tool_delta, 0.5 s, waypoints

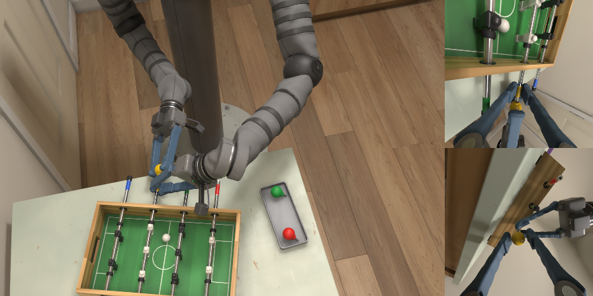R -215 1080 575, -9 0 -100, 69 -72 -7, 36. L -215 1077 524, -74 67 7, -66 -74 6, 9. Camera 1143, -5 86 50, 100 5 0

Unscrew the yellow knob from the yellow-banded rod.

R501500500500500424464 L500500501500500500491
